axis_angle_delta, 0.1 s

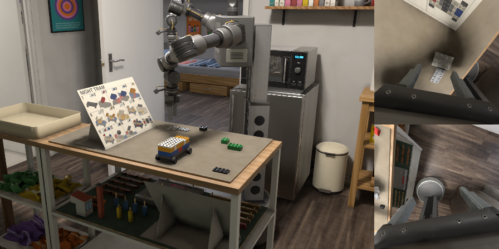R 403 -215 351, 0 0 -100, 0 -100 0, 110. L 395 314 89, 0 0 -100, -29 -96 0, 72. Base. Camera 376 2264 637, -3 -96 -29, -100 3 0

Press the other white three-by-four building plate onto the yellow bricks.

right position: 0.0 0.0 0.0
left position: 0.1 -1.8 -2.5; rotation: 0.00 0.00 -1.00 4.0
base: 0.0 0.0 0.0
